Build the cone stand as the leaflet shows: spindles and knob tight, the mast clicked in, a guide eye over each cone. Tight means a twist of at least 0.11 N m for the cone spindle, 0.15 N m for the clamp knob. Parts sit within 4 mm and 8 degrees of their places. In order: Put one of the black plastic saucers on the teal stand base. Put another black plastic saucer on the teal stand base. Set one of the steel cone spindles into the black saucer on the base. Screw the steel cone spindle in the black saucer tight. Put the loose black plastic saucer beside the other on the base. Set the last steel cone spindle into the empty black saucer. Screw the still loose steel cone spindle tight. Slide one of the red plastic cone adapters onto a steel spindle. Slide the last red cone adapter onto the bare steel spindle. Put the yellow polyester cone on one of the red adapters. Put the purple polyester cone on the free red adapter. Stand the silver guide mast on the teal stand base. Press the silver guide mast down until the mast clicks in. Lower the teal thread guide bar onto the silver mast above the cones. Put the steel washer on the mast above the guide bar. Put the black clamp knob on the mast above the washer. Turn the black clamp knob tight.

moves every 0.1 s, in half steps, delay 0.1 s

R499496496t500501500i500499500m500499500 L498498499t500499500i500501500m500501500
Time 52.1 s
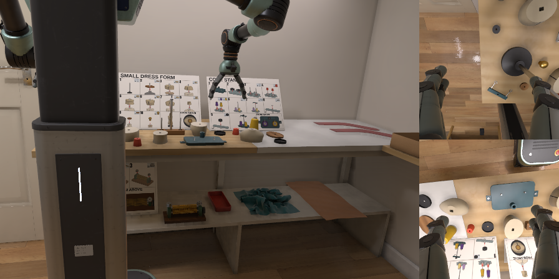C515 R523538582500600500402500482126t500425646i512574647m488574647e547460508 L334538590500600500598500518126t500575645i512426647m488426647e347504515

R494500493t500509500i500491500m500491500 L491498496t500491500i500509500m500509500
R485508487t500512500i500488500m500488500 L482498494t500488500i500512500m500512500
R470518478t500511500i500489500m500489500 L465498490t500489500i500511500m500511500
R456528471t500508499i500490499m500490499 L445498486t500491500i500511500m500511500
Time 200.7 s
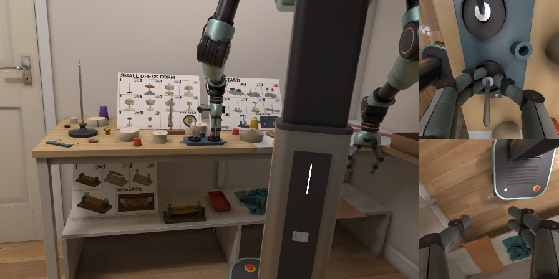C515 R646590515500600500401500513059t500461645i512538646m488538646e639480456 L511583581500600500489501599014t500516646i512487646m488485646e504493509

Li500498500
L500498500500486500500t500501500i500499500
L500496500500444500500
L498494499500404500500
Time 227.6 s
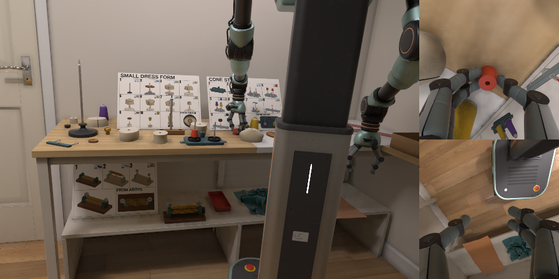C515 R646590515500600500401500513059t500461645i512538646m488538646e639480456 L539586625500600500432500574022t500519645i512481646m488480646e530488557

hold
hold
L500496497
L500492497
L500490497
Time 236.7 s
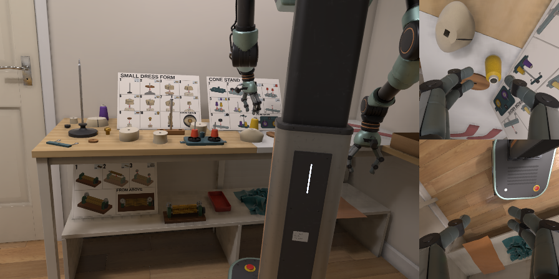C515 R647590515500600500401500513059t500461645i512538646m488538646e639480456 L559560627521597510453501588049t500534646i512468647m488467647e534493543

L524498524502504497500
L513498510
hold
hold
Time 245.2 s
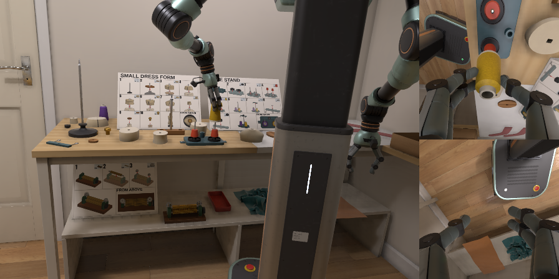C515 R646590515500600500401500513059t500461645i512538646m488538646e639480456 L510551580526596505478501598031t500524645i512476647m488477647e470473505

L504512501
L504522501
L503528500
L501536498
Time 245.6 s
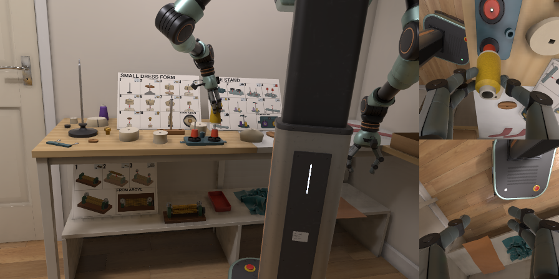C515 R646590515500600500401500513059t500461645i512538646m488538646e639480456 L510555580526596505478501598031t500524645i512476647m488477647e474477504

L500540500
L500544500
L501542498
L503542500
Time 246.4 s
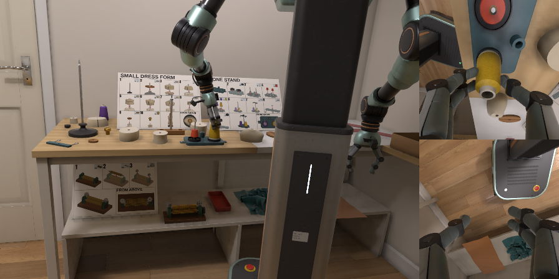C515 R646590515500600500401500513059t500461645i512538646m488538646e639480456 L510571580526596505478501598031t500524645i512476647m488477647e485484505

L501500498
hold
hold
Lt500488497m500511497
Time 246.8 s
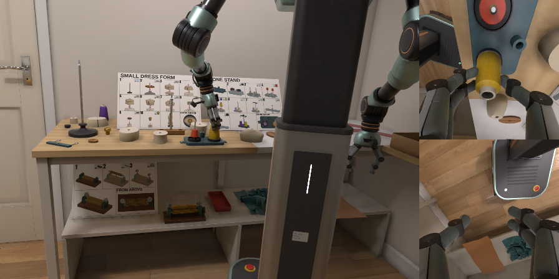C515 R646590515500600500401500513059t500461645i512538646m488538646e639480456 L510572580526596505478501598031t500524645i512476646m488477647e485484505

L500500500t500491498i500508498m500508498
Lt500497499i500503499m500503499
Lt500501500i500499500m500499500
Lt500502500i500498500m500498500
Lt500503500i500497500m500497500
Lt500504500i500496500m500496500
Lt500506500i500494500m500493500
Lt500504500i500496500m500495500
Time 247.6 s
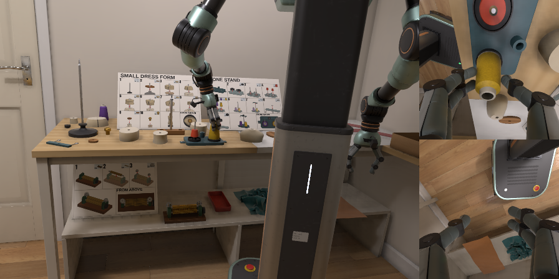C515 R646590515500600500401500513059t500461645i512538646m488538646e639480456 L510572580526596505478501598041t500529646i512471647m488472647e485484505

Lm500497500
hold
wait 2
L501494498
L501488498
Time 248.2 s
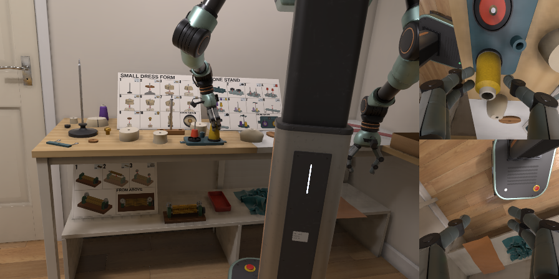C515 R646590515500600500401500513059t500461645i512538646m488538646e639480456 L510571580526596505478501598046t500532646i512469647m488469647e485484505

L500478500
L500466500t500502500i500498500m500499500
L500446500
L496430502i500499500
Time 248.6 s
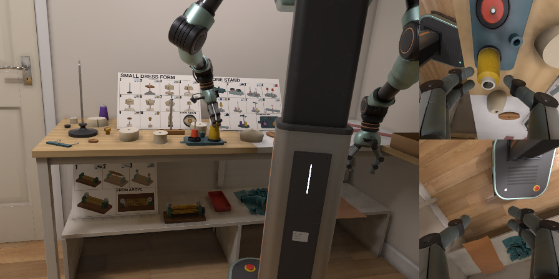C515 R646590515500600500401500513059t500461645i512538646m488538646e639480456 L510564580526596505478500598048t500533646i512468647m488469647e480481504

L480434502m500499500
L464448505500500500500
L464466507
L474480505
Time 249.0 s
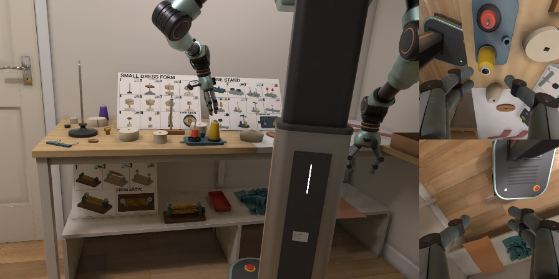C515 R646590515500600500401500513059t500461645i512538646m488538646e639480456 L504553581525597505478500598049t500533646i512468647m488468647e467470507

L488490503
hold
hold
hold
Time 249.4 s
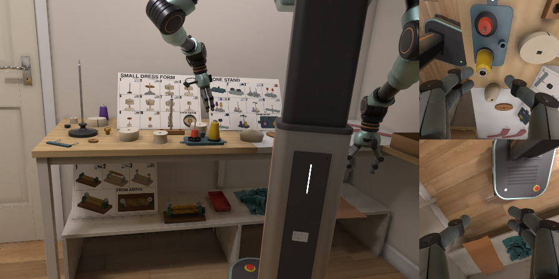C515 R646590515500600500401500513059t500461645i512538646m488538646e639480456 L502552582526596505478500598049t500533646i512468647m488468647e464467508

B500501500
B499504498
B496511495
B493519492
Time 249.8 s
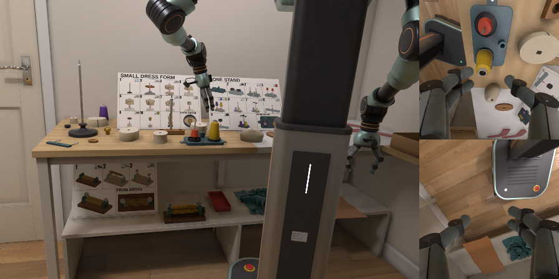C515 R645591514499600500401499514059t500461645i512538646m488538646e636480455 L501551582525597505479500598049t500533646i512468647m488468647e463468508

B491527489
B489535486
B486542484
B484547481
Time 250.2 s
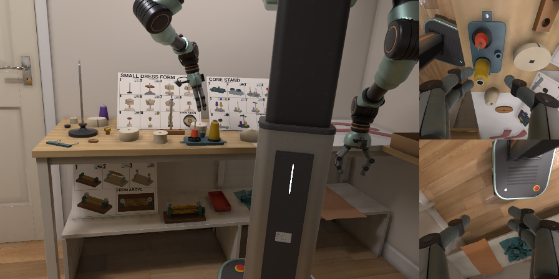C515 R630591509500600500402500518059t500461645i512538646m488538646e620480450 L489551582526597504483500599049t500533646i512468647m488468647e448468510

B483552478
B482558476
B481561475
B480564473
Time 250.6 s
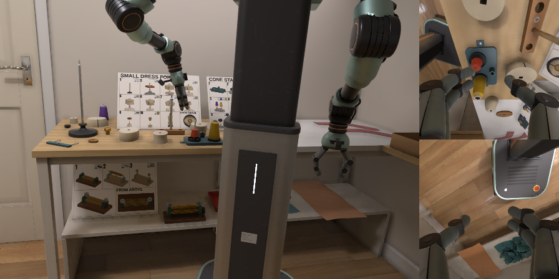C515 R605591501500600500403500525059t500461645i512538646m488538646e591480443 L470551584526597502490500599049t500533646i512468647m488468647e424468515

B479565473
B479566473
B479567473
B479566473
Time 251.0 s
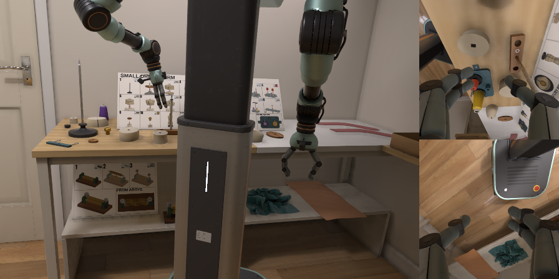C515 R575590494500600500406500533059t500461645i512538646m488538646e556480438 L447551589526596500498500600049t500533646i512468647m488468647e396468524

B480562474
B481562474
B482557477
B483553478
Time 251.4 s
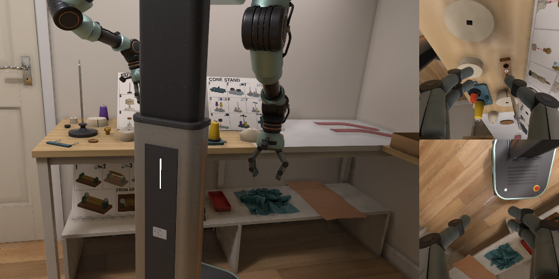C515 R547590490500600500408500540059t500461645i512538646m488538646e524480436 L427552594526596498506500600049t500533646i512468647m488468647e371468534

B485546481
B487540483
B489533486
B491526489
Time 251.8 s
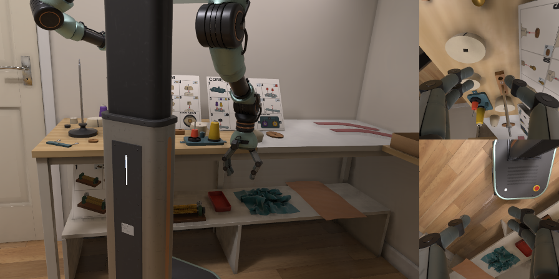C515 R528590489500600500411500545059t500461645i512538646m488538646e502480435 L414552599526596497511500599049t500533646i512468647m488468647e355468541

B494518493
B497510496
hold
L504498499
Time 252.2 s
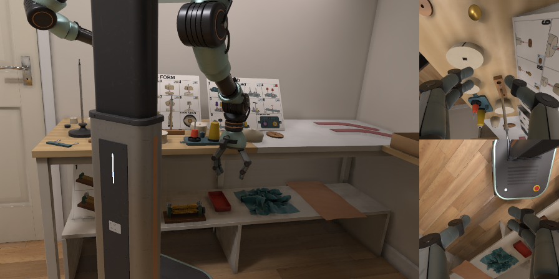C515 R523590489500600500411500546059t500461645i512538646m488538646e496480435 L410552600526596496513500599049t500533646i512468647m488468647e350468543

hold
hold
hold
L491504510
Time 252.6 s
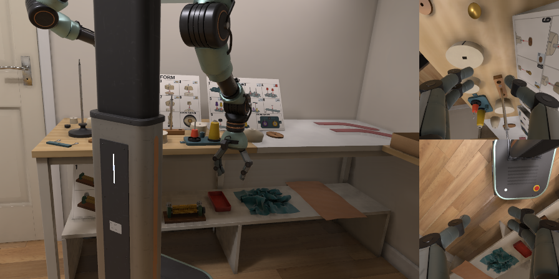C515 R524590489500600500411500546059t500461645i512538646m488538646e496480435 L410552600526596496513500599049t500533646i512468647m488468647e350467544

L481506519
L468510534
L452516543500496500500
L433520550499476504500
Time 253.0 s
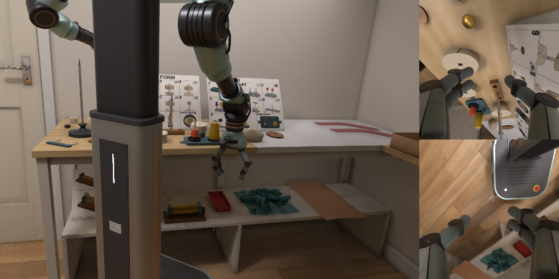C515 R523590489500600500411500546059t500461645i512538646m488538646e496480435 L403554607526596496512501599049t500533646i512468647m488468647e349466548

L419520554498454508500
L411518553497438510500
L412516551499428510500
R503500499 L415510554499424508500
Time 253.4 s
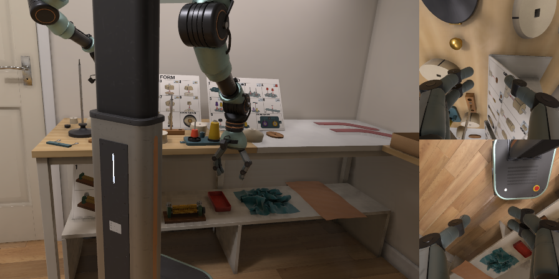C515 R523590489500600500411500546059t500461645i512538646m488538646e496480435 L384559619520598504469502595049t500533646i512468647m488468647e348462552

L418506564502422507500
L427502575503422505500
L442500582505424504500
L454500590506424502500
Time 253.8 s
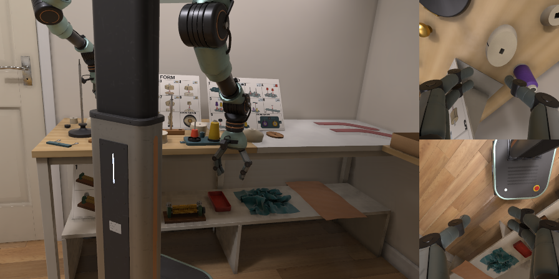C515 R523590489500600500411500546059t500461645i512538646m488538646e496480435 L368560636511598515421500562049t500533646i512468647m488468647e351464558

L465498594506426500500
L479498586509434499500
L490498575509444499500
L500498552506460500500
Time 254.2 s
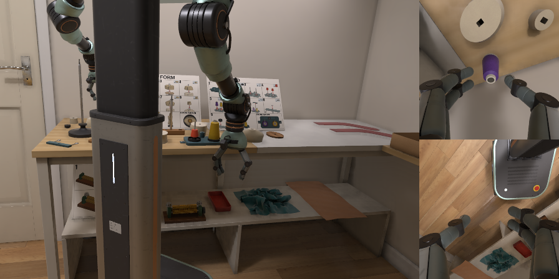C515 R523590489500600500411500546059t500461645i512538646m488538646e496480435 L362560655504597523401500516049t500533646i512468647m488468647e362470569

L506496533504476499500
L505498516504488499500
L503496503502496501500
hold
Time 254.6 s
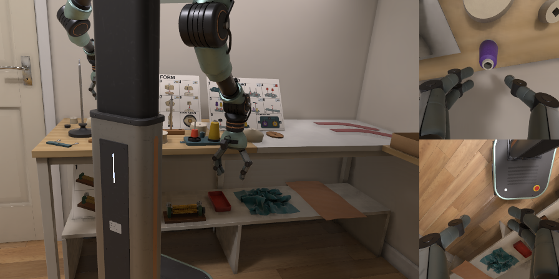C515 R523590489500600500411500546059t500461645i512538646m488538646e496480435 L363560660501597526400500504049t500533646i512468647m488468647e366472572

hold
hold
L503498499
hold
L503498497
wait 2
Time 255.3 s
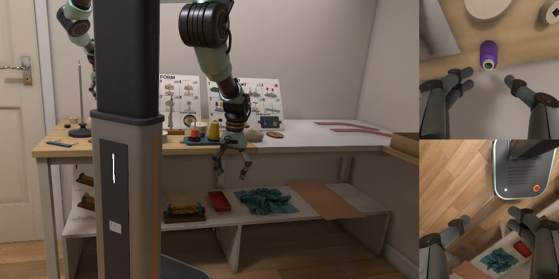C515 R523590489500600500411500546059t500461645i512538646m488538646e496480435 L363560660501597526400500504049t500533646i512468647m488468647e366472572

hold
L501504496
L503514497
L503528497
L501538496502498501500
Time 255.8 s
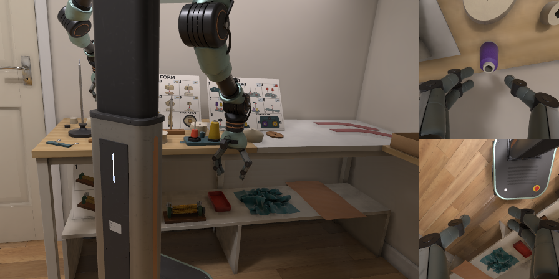C515 R523590489500600500411500546059t500461645i512538646m488538646e496480435 L363564659501597526400500504049t500533646i512468647m488468647e369473573

L501542496
L501542498
L501536498
L503528499
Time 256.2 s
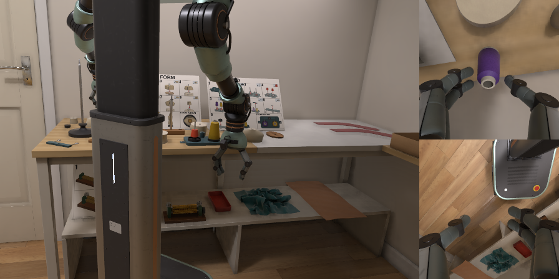C515 R523590489500600500411500546059t500461645i512538646m488538646e496480435 L363573659501596526400500503049t500533646i512468647m488468647e376475577

L503516499
L501506498
hold
hold
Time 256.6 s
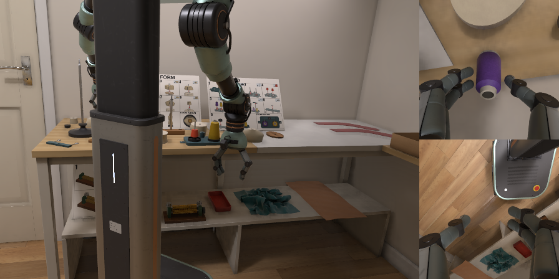C515 R523590489500600500411500546059t500461645i512538646m488538646e496480435 L363576659501596526400500503049t500533646i512468647m488468647e379475579

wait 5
Lt500495500i500505500m500505500
hold
Lt500495500i500505500m500505500
Lt500495500i500505500m500505500
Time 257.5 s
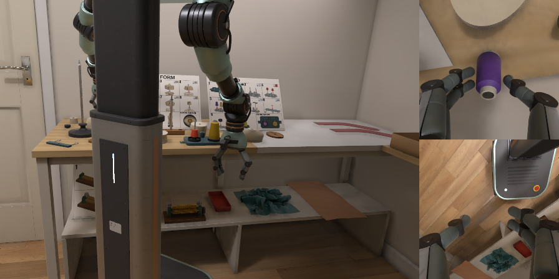C515 R523590489500600500411500546059t500461645i512538646m488538646e496480435 L363576659501596526400500503041t500530646i512471647m488471647e379475579

Lt500495500i500505500m500505500
Lt500495500i500505500m500505500
Lt500499500i500501500m500505500
Lt500499500m500501500
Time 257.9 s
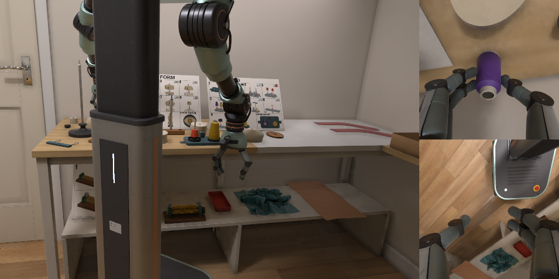C515 R523590489500600500411500546059t500461645i512538646m488538646e496480435 L363576659501596526400500503034t500526646i512475647m488476647e379475579

L499498497t500493498i500505499m500504499
Lt500488496i500509497m500507497
Lt500489497i500508498m500507498
Li500508498m500507498
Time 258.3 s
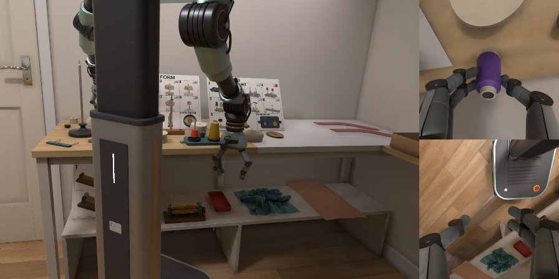C515 R523590489500600500411500546059t500461645i512538646m488538646e496480435 L363576659501596526400500503032t500525645i512475647m488477647e379475579

Li500508498
Lt500490497m500508498
hold
Lt500489497i500509498
hold
L503496499m500509498
L503494499
L501490498t500488496i500510497
